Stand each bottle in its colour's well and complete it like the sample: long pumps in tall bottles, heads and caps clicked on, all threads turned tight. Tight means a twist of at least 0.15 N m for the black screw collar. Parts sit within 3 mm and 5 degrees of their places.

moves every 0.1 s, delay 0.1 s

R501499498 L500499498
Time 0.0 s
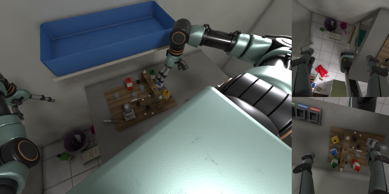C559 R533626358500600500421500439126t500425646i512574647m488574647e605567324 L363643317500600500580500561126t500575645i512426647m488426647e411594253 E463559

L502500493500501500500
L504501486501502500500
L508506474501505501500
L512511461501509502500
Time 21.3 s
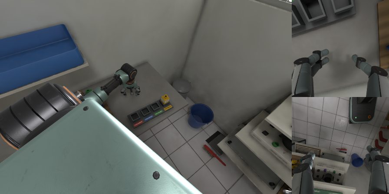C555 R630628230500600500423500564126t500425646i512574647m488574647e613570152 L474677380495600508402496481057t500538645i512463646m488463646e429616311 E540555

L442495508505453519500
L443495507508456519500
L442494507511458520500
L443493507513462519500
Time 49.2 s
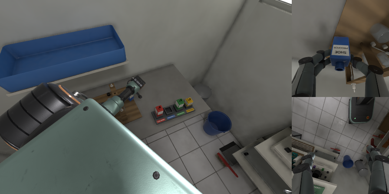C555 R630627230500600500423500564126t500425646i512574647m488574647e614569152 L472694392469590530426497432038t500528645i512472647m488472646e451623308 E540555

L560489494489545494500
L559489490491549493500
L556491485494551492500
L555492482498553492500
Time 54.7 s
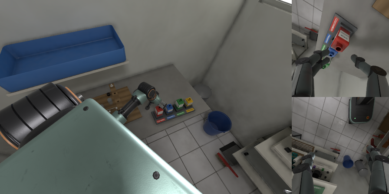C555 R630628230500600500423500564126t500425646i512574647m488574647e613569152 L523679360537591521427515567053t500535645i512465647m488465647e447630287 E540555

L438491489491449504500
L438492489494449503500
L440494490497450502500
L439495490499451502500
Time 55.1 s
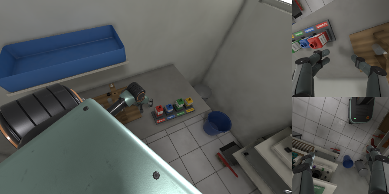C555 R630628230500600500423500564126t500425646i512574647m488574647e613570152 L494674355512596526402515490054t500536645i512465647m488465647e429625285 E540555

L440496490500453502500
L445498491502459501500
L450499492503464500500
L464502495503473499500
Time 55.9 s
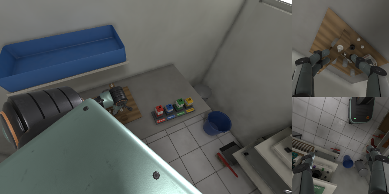C555 R631627230500600500423500564126t500425646i512574647m488574647e614570152 L459674350485595528451517415054t500536645i512465647m488465647e402605291 E540555

hold
Lt500498500i500503500m500503500
Lt500489500i500511500m500511500
Lt500488500i500512500m500512500
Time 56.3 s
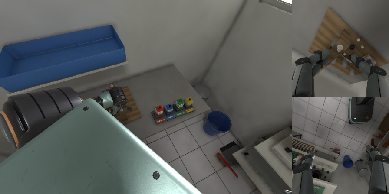C555 R630628230500600500423500564126t500425646i512574647m488574647e614570152 L459674350485595528451517415053t500536645i512465647m488466647e401605291 E540555

Lt500488500i500513500m500512500
Lt500498500i500501500m500501500
Lt500496499i500504499m500504499
Lt500495500i500505500m500505500
Lt500496500m500505500
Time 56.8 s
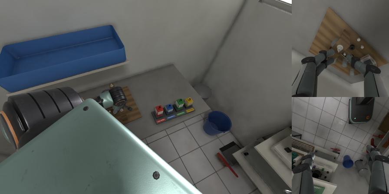C555 R630628230500600500423500564126t500425646i512574647m488574647e614570152 L459674350485595528451517415029t500523645i512477647m488477647e401605291 E540555

Lt500497500i500504500m500504500
Lt500498499
Lt500499500
L499504501t500499500i500502500m500501500
L499509504499500500500t500496499i500505499m500504499
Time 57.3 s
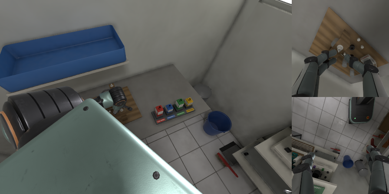C555 R631627230500600500423500564126t500425646i512574647m488574647e614570152 L459674350485595528451517415018t500518645i512483647m488483646e401605291 E540555

L499513505t500500501i500500499m500501500
L498515505i500499500
L497514503m500499501
L497511503
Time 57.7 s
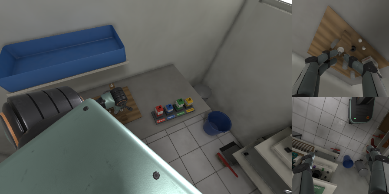C555 R630627230500600500423500564126t500425646i512574647m488574647e614570152 L458679351485595527451516414015t500517645i512485646m488485646e405609289 E540555

L498505501500501500500m500499500
hold
hold
Li500503501m500496500
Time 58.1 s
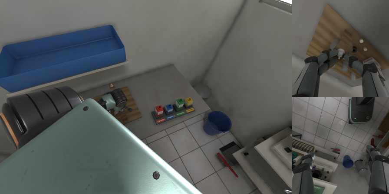C555 R631628230500600500423500564126t500425646i512574647m488574647e614570152 L458682352485595527450516415017t500518646i512484646m488484647e406610288 E540555

Lt500497500i500507498
Lt500497501m500496500
Lt500497501i500507497m500496500
Lt500497501i500506497
Lt500496500i500506497
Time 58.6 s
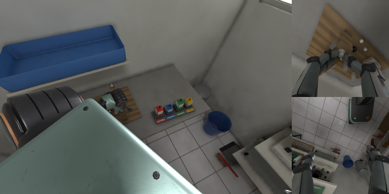C555 R630628230500600500423500564126t500425646i512574647m488574647e614570152 L458682352485595527450516415013t500515646i512489645m488480647e406610288 E540555

L499501500t500495500
Lt500493498
Lt500492497
Lt500491496
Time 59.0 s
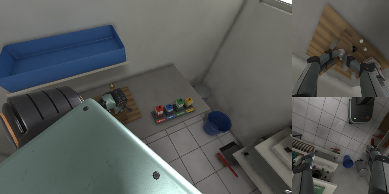C555 R630628230500600500423500564126t500425646i512574647m488574647e614570152 L458682352484595527450516415012t500513647i512491644m488477647e406610289 E540555

Li500506498
Lt500492496
L500497500t500493496
L499486499t500494497
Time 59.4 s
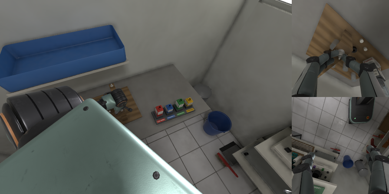C555 R630628230500600500423500564126t500425646i512574647m488574647e614570152 L458683352485595527450516415010t500510646i512489645m488477647e406610288 E540555

L499474499t500496498
L498466500
L499463500
L499464499
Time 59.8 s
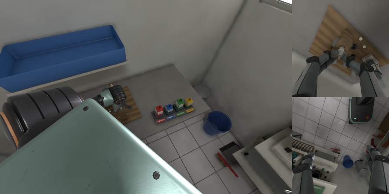C555 R630628230500600500423500564126t500425646i512574647m488574647e614570152 L458673353485595527450516415010t500510645i512489645m488477647e401603295 E540555

L500468500
L504476503499502500500
L510484508499504500500
L518494513498508500500
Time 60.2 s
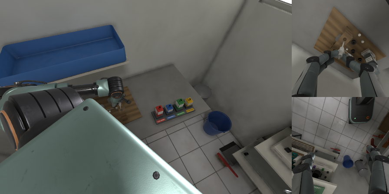C555 R631627230500600500423500564126t500425646i512574647m488574647e614570152 L459661353485595527449516415010t500510645i512489645m488477647e396587309 E540555

L525500517498511500500
L534504520497516500500
L546506523497523499500
L554507523496529499500
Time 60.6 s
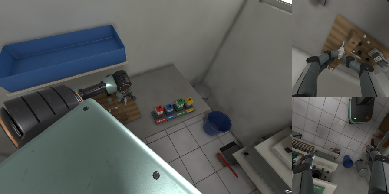C555 R631627230500600500423500564126t500425646i512574647m488574647e614570152 L469660360489596525437513424010t500510645i512489645m488477647e408606304 E540555

L558506520497534499500
L560504517498536499500
L559502512500537498500
L558501508501537498500
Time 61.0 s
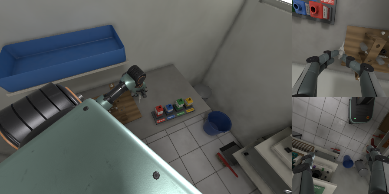C555 R630628230500600500423500564126t500425646i512574647m488574647e613570152 L493663369502598522410511459010t500510645i512489645m488477647e436623302 E540555

L558500504502537498500
L560498501503535497500
L560497497504533497500
L557496493504529497500
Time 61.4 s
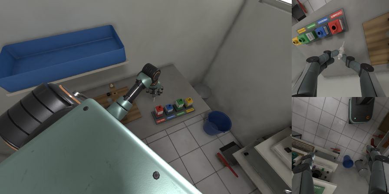C555 R630627230500600500423500564126t500425646i512574647m488574647e613569152 L518663371515597519401514509010t500510645i512489645m488477647e459626302 E540555

L552497489504523498500
L541501489503517498500
L526507492502510498500
L512509495501505499500
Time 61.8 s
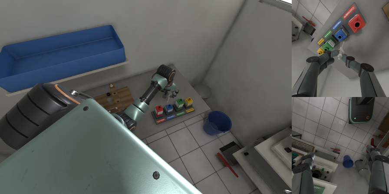C555 R630628230500600500423500564126t500425646i512574647m488574647e613569152 L540663368524596517411515543010t500510645i512489645m488477647e476625298 E540555

hold
hold
L498499500500500499500
hold
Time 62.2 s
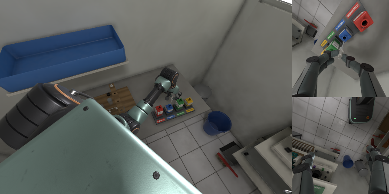C555 R630628230500600500423500564126t500425646i512574647m488574647e613569152 L544665367526595516413516547010t500510645i512489645m488477647e479625297 E540555

hold
L499500500498500501500
L498502500494500503500
L498503500492500503500
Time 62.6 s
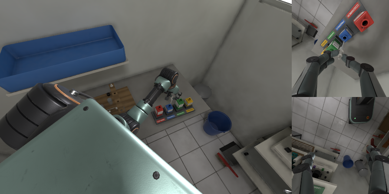C555 R630628230500600500423500564126t500425646i512574647m488574647e613569152 L544665367526595516413516547010t500510645i512489645m488477647e479625298 E540555

L498505500
L498506500
L498505499
L498504499
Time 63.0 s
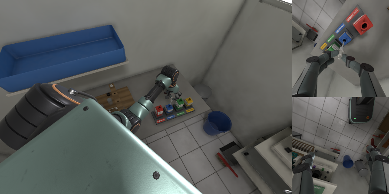C555 R630628229500600500423500564126t500425646i512574647m488574647e613569152 L544667366523597509413517546010t500510645i512489645m488477647e480623301 E540555

L499503499
hold
hold
hold
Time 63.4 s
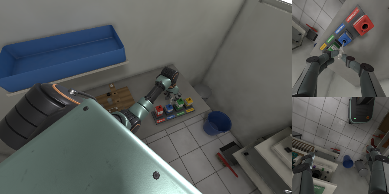C555 R630628230500600500423500564126t500425646i512574647m488574647e613569152 L544669366523597509413517546010t500510645i512489645m488477647e480623301 E540555

L498504500
L498509500499500500500
L497514500
L498516501
